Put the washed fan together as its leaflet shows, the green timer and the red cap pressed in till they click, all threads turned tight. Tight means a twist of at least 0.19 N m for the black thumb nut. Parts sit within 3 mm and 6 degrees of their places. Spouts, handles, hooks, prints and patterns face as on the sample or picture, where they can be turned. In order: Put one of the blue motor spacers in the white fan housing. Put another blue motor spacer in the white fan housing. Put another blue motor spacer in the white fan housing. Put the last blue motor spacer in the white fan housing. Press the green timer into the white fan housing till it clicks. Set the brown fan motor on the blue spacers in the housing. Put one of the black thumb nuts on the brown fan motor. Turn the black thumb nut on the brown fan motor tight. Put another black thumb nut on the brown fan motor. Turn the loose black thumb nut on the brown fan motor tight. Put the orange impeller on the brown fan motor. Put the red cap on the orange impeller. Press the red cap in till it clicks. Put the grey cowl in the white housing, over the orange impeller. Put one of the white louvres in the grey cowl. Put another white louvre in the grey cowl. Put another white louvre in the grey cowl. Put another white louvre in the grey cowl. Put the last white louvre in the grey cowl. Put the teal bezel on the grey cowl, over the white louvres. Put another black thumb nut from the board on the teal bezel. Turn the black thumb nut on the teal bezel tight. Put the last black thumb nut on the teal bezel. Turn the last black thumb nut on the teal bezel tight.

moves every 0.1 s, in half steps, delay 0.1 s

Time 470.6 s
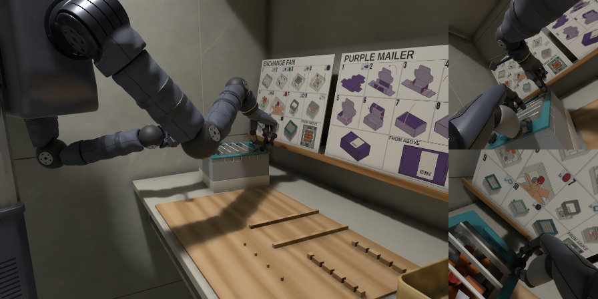C513 R528564539500600500589500546019t514530624i525564626m507565626r490540562l479539556e483541454 L488563533563569536441573465011t516471624i515434625m506456574r490460566l479460559e364560511

R502502499499416502500
R502500501499394502500i500502500m500501500
R504500501499388502500i500502500m500499500
R504500501502390501500
R503500503502392501500
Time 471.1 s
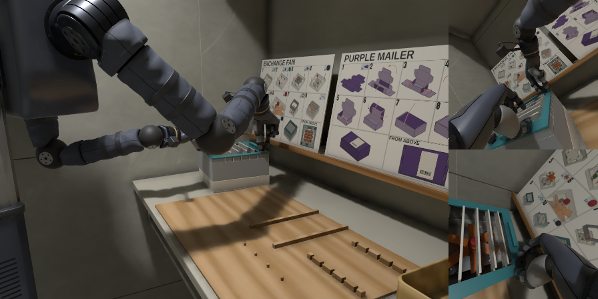C513 R528564538500600498533501595025t514528624i525567626m507569626r490540563l479539557e493536444 L489563533563569537441573465011t515471624i515434625m506456574r490460566l479460559e364560511

R501500502501394502500t501503500i499495500m500497500r500500503l500500503
R501498504503410503500t501505500i499492500m500494500
R501500504501434502500i499492499 Lt499520502
R502500501500480500500t500502500i499498499m500499499
R502502501500528500500t500505498i499496498m500498498l500500499
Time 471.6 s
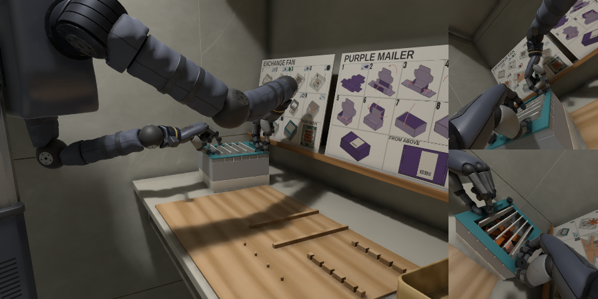C513 R528564539500600500449500586019t515530625i524564626m507564626r490540566l478539560e501522455 L488563533563569537441573465011t515471624i515434625m506456574r490460566l479460559e364560511

R501502498500570500500t500510497i499494498m499497498r500500497l500500497e476556455
R500502500500596500500t501513496i499492498m499494498l501500497e460570452
R502502501500608500500t502511497r500500497
R502500501500612500500t503511497i498492498r500500497l501501498
R501502502501614498500m500494498r500500497l501500498e448542512
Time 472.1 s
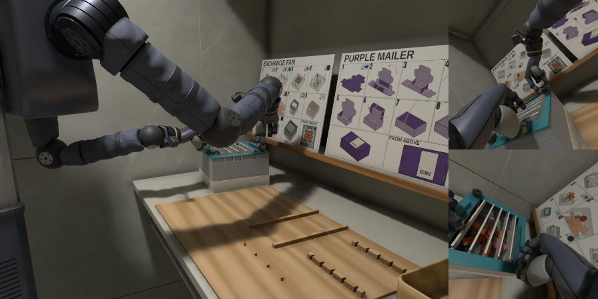C513 R528564538500600499512501599017t514532624i525563626m506564625r490540563l479539557e494534446 L488563533563569537441573465011t515471624i515434625m506456574r490460566l479460559e364560511

R501502502501614498500l500500498 Lt498519502
R502500501500600500500t500505499i499496499m500498499r500500499l500499500
R502500501498576499500t499500500i501500500m500501500r500500502l500500501e475502543
R502500501498532499500t499499500i500502500m500502500r500500502
R502500499498482499500t500497500i500503500m500503500l500500501
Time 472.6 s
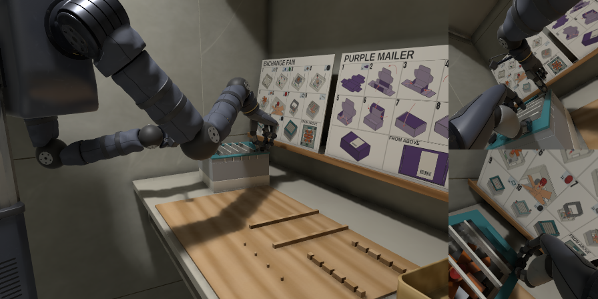C513 R528564539500600501587500549018t514531624i525564626m506565625r491540561l479539555e482541454 L488563533563569536441573465011t516471624i515434625m506456574r490460566l479460559e364560511

R502500499500436500500i500503500m500503500
R502502501499404502500t500498500m500502500
R502502501499390502500i500503500r500500501l500500501
R504500501500390500500t501498500i499501499r500500502l500500502 Lt498519503
R504500501502392501500
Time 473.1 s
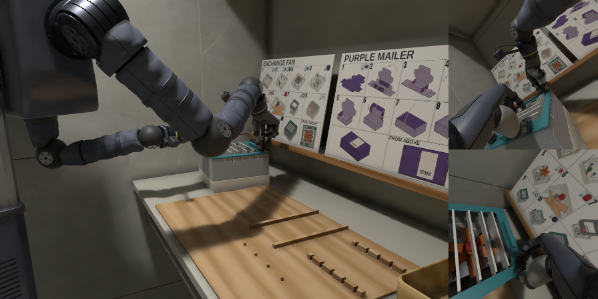C513 R528564538500600499544501590025t514528624i525568626m506568625r491540563l479539556e491537445 L489563533563569537441573465011t515471624i515434625m506456574r490460566l479460559e364560511

R503500503501394502500r500500502l500500502
R503500503501400502500t500505500i500495500m500495500r499500502
R501500504501418502500t500505500i500496500
R501500502502444501500i500496500
R502502501502472501500t500501500i499500500m501500500
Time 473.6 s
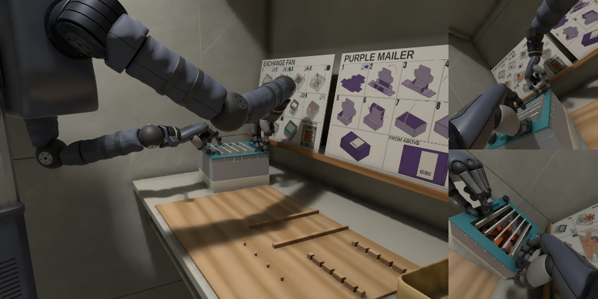C513 R528564538500600499454501589021t515529624i524565625m506565625r490540566l478539559e500524454 L488563533563569537441573465011t515471625i515434625m506456574r490460566l479460559e364560511

R502502501t500504499i499498500m500498499 Lt498520501
Rt501509498i499496499m500496498r500501498l501500498
Rt501512496i499493498m500493497r500500497
R501502502500506500500t501510497m500494498l501501497
R501500502500528500500t500508498i500495499r500500497 Lt498520501
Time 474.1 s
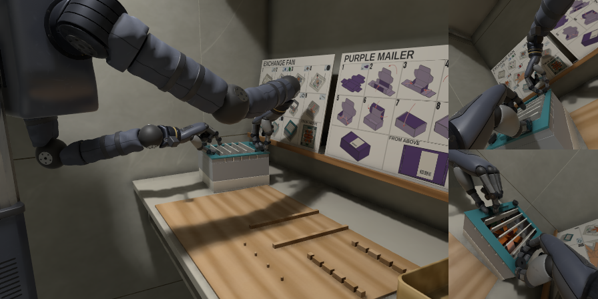C513 R528564538500600500443500582018t515531624i523564625m506564625r490540564l479539558e500521457 L488563533563569536441573465011t515471625i515434625m506456574r490460566l479460559e364560511

R501500502498554499500m500496499r500500497l501500498
R502502501498580499500l500500498e477554451 Lt498521501
R502502501500598500500i499496499r500500497l500500498 Lt498521501
R502502501502604501500
R501502502500606500500t502511497i499495499m500494498r500501497l500501498e459546492
